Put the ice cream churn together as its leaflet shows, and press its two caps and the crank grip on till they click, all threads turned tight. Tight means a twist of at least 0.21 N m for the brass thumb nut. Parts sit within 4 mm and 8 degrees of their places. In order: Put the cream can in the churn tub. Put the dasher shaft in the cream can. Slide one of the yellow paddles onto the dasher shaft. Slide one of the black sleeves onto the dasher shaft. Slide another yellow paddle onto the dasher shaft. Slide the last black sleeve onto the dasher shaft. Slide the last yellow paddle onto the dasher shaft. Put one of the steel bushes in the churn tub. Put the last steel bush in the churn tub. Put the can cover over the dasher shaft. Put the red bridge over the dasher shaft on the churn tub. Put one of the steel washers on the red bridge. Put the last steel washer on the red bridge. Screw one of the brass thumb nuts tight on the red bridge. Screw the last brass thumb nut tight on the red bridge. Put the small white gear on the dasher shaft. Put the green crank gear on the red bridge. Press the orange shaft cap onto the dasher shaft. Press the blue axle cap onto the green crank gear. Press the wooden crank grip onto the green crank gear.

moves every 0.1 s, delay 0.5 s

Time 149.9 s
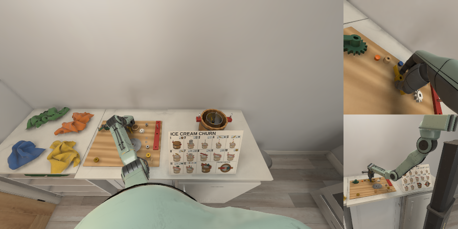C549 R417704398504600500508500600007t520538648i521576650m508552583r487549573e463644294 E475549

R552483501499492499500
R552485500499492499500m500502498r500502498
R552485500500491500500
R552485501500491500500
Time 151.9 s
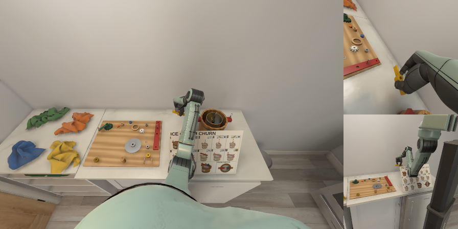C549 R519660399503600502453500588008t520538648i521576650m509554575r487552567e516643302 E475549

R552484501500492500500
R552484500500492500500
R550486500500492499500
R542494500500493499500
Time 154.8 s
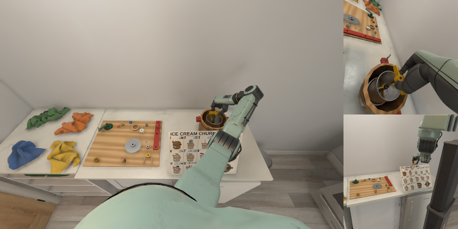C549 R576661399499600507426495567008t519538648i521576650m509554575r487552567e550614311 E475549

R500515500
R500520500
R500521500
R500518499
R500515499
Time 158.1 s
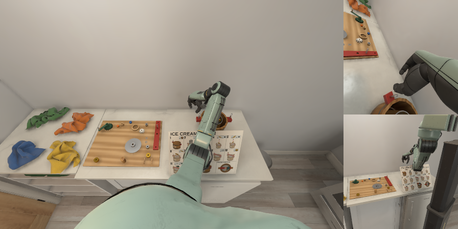C549 R532657402501600504439497579020t520529649i520584650m508552589r487548580e524636307 E475549

R447512504500506500500
R447512504500506500500
R447512504500505501500
R447512504500505501500
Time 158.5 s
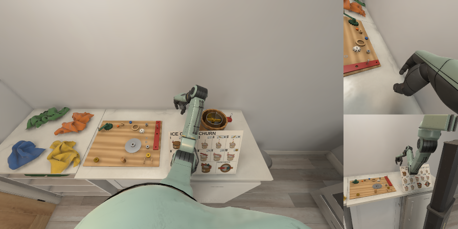C549 R508662404501600503446498584020t520529649i520584650m508552589r487548580e511642304 E475549

R447512504500506500500
R448515504499506500500
R449519504499505501500
R456527504500505501500
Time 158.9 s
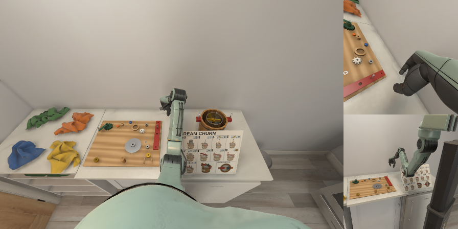C549 R485668406501600502454499589020t520529649i520584650m508552589r487548580e499645302 E475549

R464536503501504500500
R476541501501503500500
R488541500
R496533500
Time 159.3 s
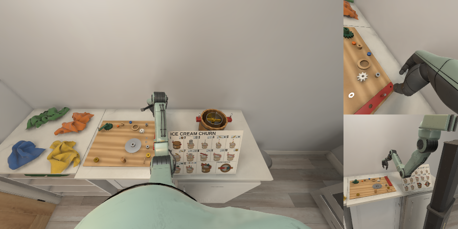C549 R462675408500600500462501592020t520529649i520584650m508552589r487548580e488645301 E475549

R500522500
R501511500
R501504500
hold
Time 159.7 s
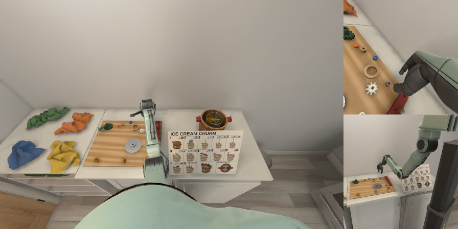C549 R450691409501600499466501594020t520529649i520584650m508552589r487548580e483646299 E475549

R501500500
hold
hold
hold
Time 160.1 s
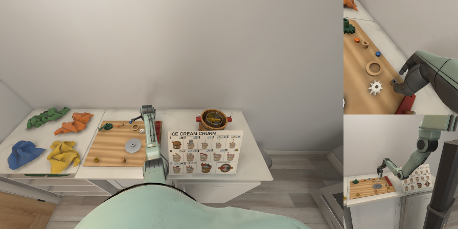C549 R450698409500600500466500594020t520529649i520584650m508552589r487548580e483647298 E475549

R500507500
R500513500
R500517500
R500517500
R500515500
R500510500
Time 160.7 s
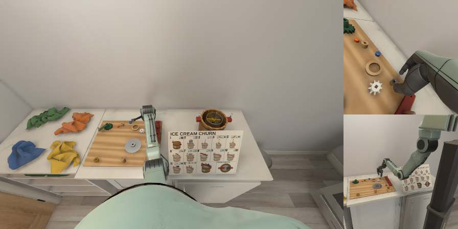C549 R450698409500600500466500594020t520529649i520584650m508552589r487548580e483647298 E475549

R500505500
hold
hold
hold
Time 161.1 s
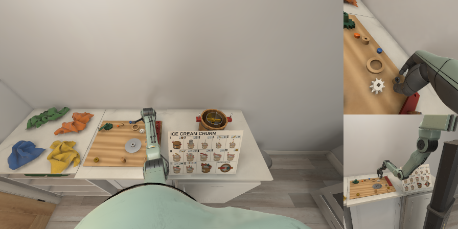C549 R450705409500600500466500594020t520529649i520584650m508552589r487548580e483647298 E475549

Rt500505499i500498500
R500501500t500506499i501496500
Rt500505500
Ri500496500
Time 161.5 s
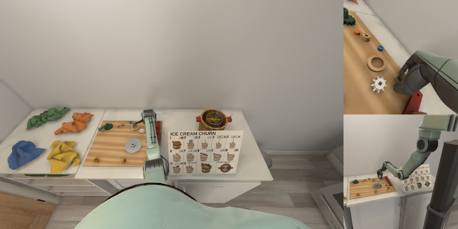C549 R450707409500600500466500594020t520529649i520584650m508552589r487548580e483647298 E475549

Rt500503500i500496500
Rt500504500i500496500
Ri500496500
Rt499504500i500496500
Rt499504500i500496500
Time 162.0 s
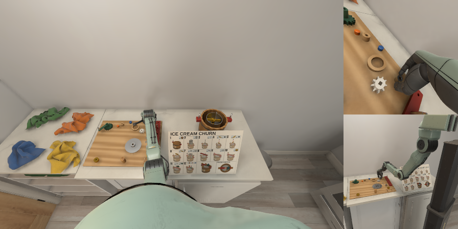C549 R450708409500600500466500594013t520534649i521580650m508552589r487548580e483647298 E475549

Rt500501500i500499500
R500498500t501504498i501496498m500500499r500500499
R501488499t501508497i501492497m500500496r500500496
R504477499t501510497i501491497
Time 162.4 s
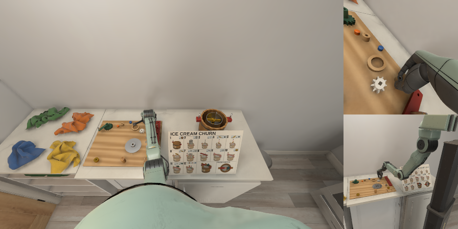C549 R450708409500600500466500594007t520538649i521576650m508552589r487548580e483647298 E475549

R516468498500502500500m500500496r500500496
R529464497499503500500m500500496r500500497
R540468496499504500500t501508498m500500496r500500497
R546473496499505500500m500500496r500500497
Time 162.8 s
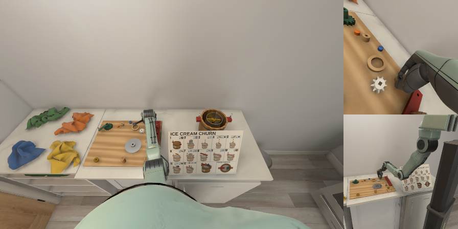C549 R450705409500600500466500594005t520539648i521574649m508552588r487548578e483647297 E475549

R548476496499505500500m500500496r500501497
R548476496499505500500
R548476495500505500500m500501497r500501497
R549475495500505500500
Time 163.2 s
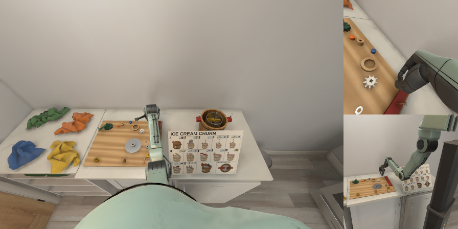C549 R462691408500600501470499595005t520539648i521574649m508553582r487548573e488649296 E475549

R549475496499504499500
R548475496499504499500i501492498m500501499r500502499
R548476496499505500500
R549476496499505500500
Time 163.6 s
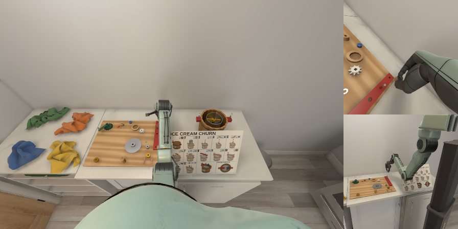C549 R482680406500600501477499597005t520539648i521574649m508553578r487550570e495650295 E475549

R549475496500505499500
R548475495500505499500
R547475495499505500500
R547475496499505500500
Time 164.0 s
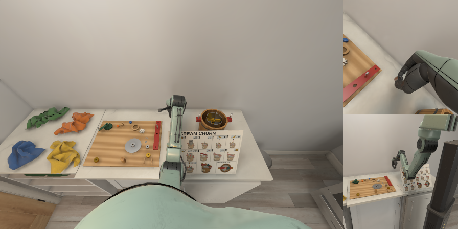C549 R503670404500600501484499599006t520539648i521574650m508554576r487551568e503649297 E475549

R547475496500505499500
R547477496500505499500
R540486496500504500500
R531496497499503500500
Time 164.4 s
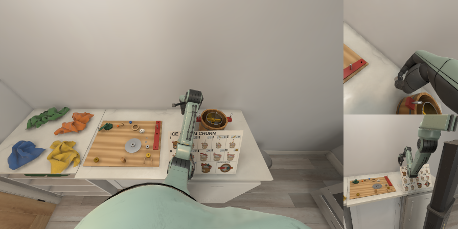C549 R525659402500600501492499600006t520539648i521574650m508554576r487552568e512645300 E475549

R517506498
R504511500500501499500
R499509500
hold
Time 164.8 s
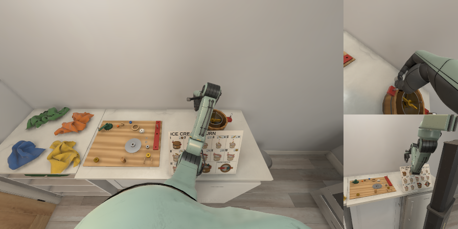C549 R544650400500600501498499600006t520539648i521574650m508554576r487552568e522640303 E475549

hold
hold
hold
hold
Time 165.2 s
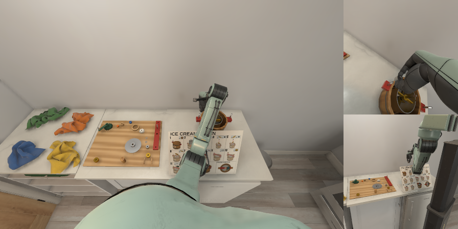C549 R549653400500600500500500600006t520539648i521574650m508554576r487552568e523640302 E475549

hold
hold
R500507499501500500500
R500513499
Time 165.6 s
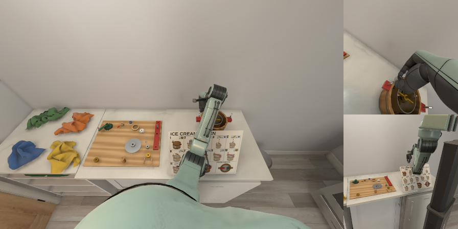C549 R549653400501600500500500600006t520539648i521574650m508554576r487552568e523640302 E475549

R500514499501500499500
R500512499
R499512499501500500500
R500511500
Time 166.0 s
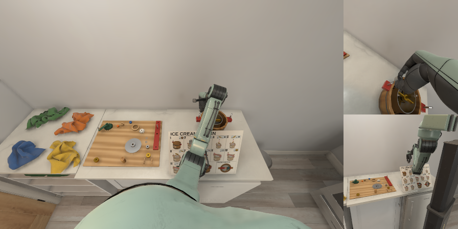C549 R549654400501600501500499600006t520539648i521574650m508554576r487552568e523641301 E475549

R500515500
R500519500
R499520500
R500517500
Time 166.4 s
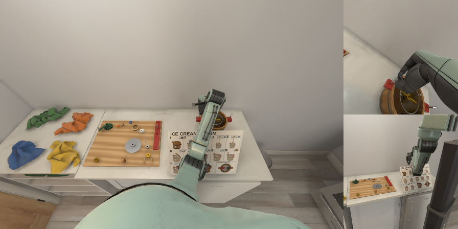C549 R549660399501600502500498600006t520539648i521574650m508554576r487552568e522643299 E475549

R500514499
R500511499
hold
hold
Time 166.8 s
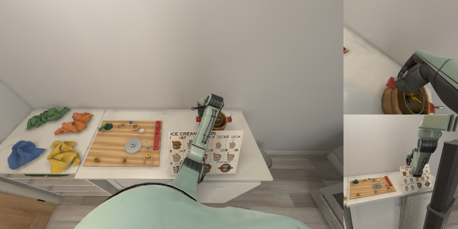C549 R549668399501600502500498600006t520539648i521574650m508554576r487552568e521645296 E475549

hold
hold
Rt501504499i501496499
Rt499500500i500499500
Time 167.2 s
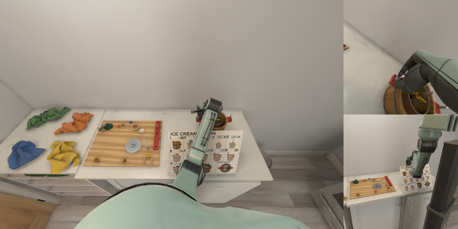C549 R549673399501600502500498600006t520539648i521574650m508554576r487552568e520647295 E475549

R500499500t500499500i500501500
R499497500
R497488499t500499500i500501500
R492481497t500499500i500501500
R477486490500501500500t500495500i499505500m500500501r500500501
R460495482499502500500t500492500i499507500m500501504r500498505
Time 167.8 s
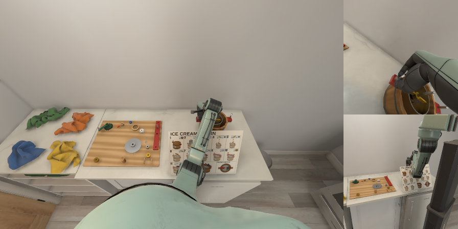C549 R549673399501600502500498600007t520538648i521575650m508554576r487552568e520647295 E475549

R451500478499503500500m500498508r500499506
R449502478499503500500t500496500m500496507r500499507
R450503479499502500500m500499507r500499506
R451503479499502501500m500500506r500498505
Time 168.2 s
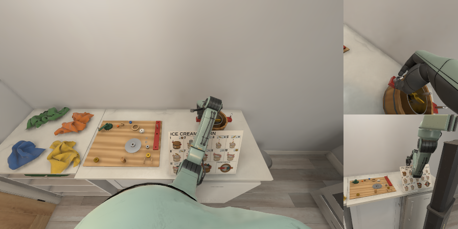C549 R546667398501600502501498600010t520537648i521577650m508554576r487552568e518648294 E475549

R452503479499503501500m500500503
R451502478499503501500m500500502
R450502478499502501500
R451502479499502500500
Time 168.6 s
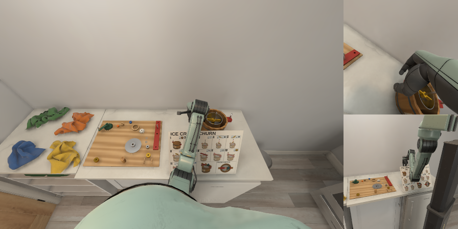C549 R526667389502600502505498600019t520530648i520583650m508551584r487550576e507655285 E475549

R452502479499502500500
R452502479499503501500
R451503479499503501500
R451505479499502501500
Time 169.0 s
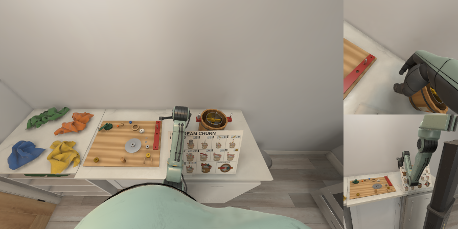C549 R504668379501600502509498600019t520529648i520583650m508552589r487548579e498659276 E475549

R454513480499502501500
R458522482499502501500
R467535485
R477543490500501501500
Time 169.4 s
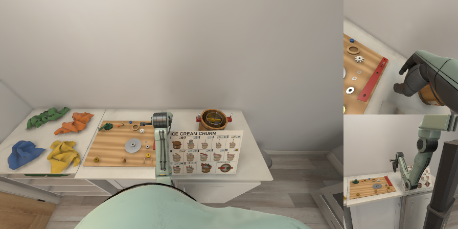C549 R483669370501600501514499599020t520529648i520583650m508552589r487548579e491662269 E475549

R488544494
R495539498
R499529500
R500519500
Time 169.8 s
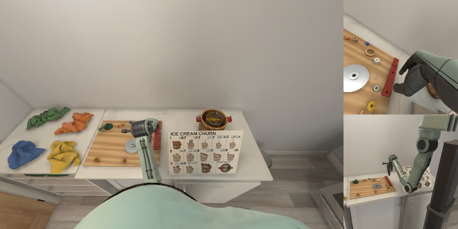C549 R463676362500600500517500599020t520529648i520583650m508552589r487548579e488663260 E475549

R500509500
hold
hold
hold
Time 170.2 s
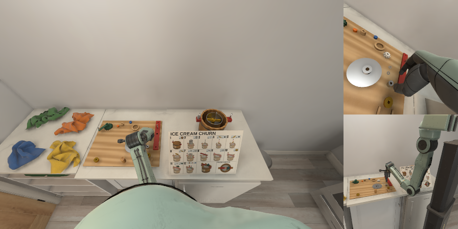C549 R458694359500600500518500598020t520529648i520583650m508552589r487548579e490664254 E475549

hold
R501507500
R500514500
R500517499
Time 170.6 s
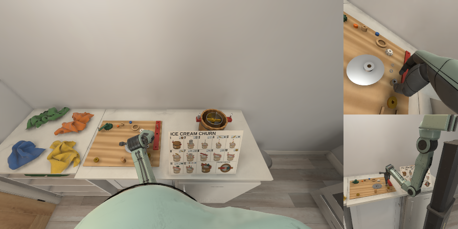C549 R458698359500600500518500598020t520529648i520583650m508552589r487548579e490665253 E475549

R500517500
R500515500
R500510500
R500505500
hold
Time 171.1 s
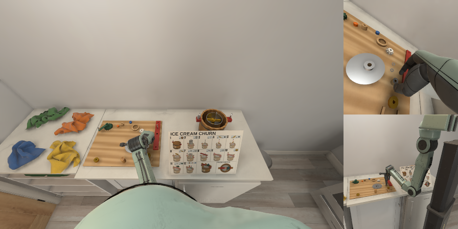C549 R458702359500600500518500598020t520529648i520583650m508552589r487548579e491665252 E475549

hold
R500500500t500501500i500499500
R500501500t500504500i500496500
hold
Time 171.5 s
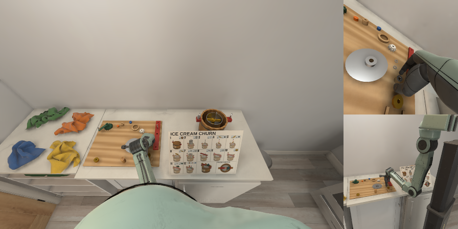C549 R458707359500600500518500598020t520529648i520583650m508552589r487548579e491665251 E475549

Rt500504500i501495500
Rt500503500i501495500
Rt499503500i500495500
Rt500503500i500496500
Rt500503500i500495500
Rt500501500i500500499
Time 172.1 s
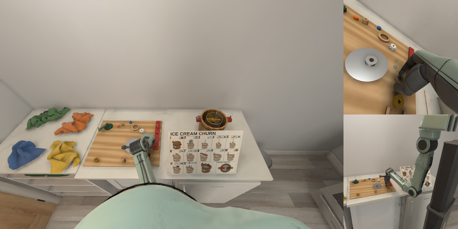C549 R458708359500600500518500598014t520533648i520580650m508552589r487548579e491665251 E475549

Rt500502499i500497499
R500498500t501506498i501493498m500500497r500501497
R500488500t501509498i502490498m500499496r500500496
R500475500m500500496
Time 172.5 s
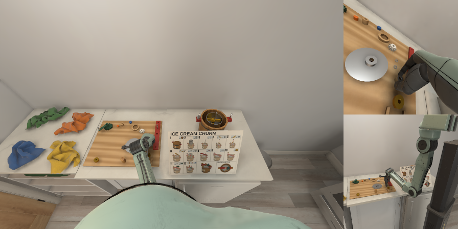C549 R458708359500600500518500598008t519536649i521575650m508552589r487548579e491665251 E475549

R500461500t500509498m500500496r500500497
R500451500i501491497m500500496r500500497
R500446500t501509498m500500496r500500497
R502446501m500500496r500501497
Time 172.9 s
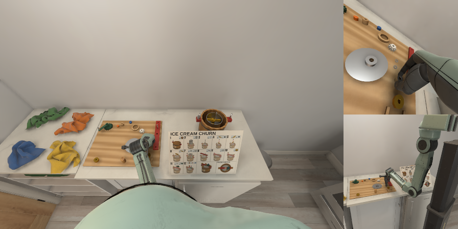C549 R458706359500600500518500598007t520537648i521573650m508552587r487549577e491665251 E475549

R508447503499500499500t501510498m500500496r500501497
R516450505
R527457508499501500500m500501498r500501497
R538466511499502500500
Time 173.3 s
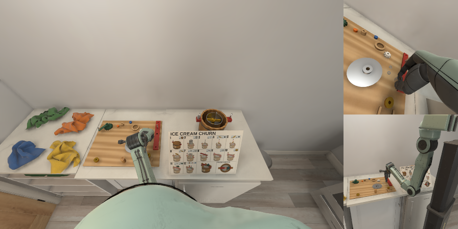C549 R458686359499600501518499598007t519537648i522573650m508552581r487548573e489664256 E475549

R546476513m500502498r500501498
R550486513500502499500
R552492514500502499500
R552494514500502500500
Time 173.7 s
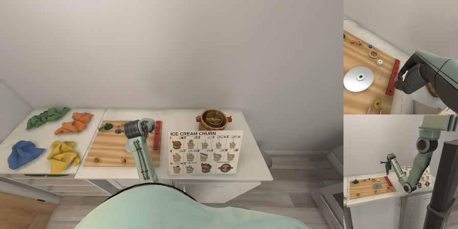C549 R465665361500600500518500598007t520537649i521573650m509552577r487550569e487662267 E475549

R552495514500502500500
R551495514500502499500
R552495514500502499500
R552495514501502499500
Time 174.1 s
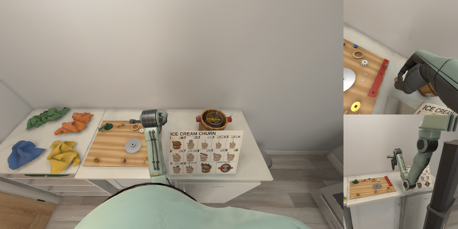C549 R486657367500600500521500598008t520537649i521573650m509554576r487551567e492660275 E475549

R552495514501502499500
R552495514501503500500
R551495513
R551495513500502499500
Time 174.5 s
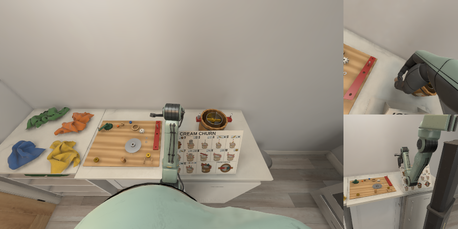C549 R509655373499600499523501597008t520537649i521573650m509554576r487551567e500657281 E475549

R552494514500502499500
R551494514501502499500
R551495514501502499500
R551495514501502499500
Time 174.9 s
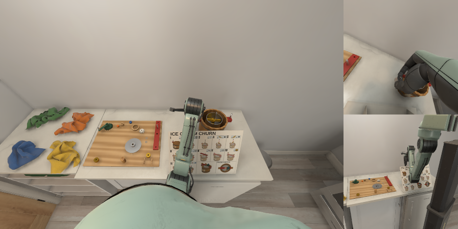C549 R532653379499600500526500597008t520537649i521573650m509554576r487551567e510653288 E475549

R551495514501502500500
R551495514501502500500
R552494514501502499500
R551494514501502499500
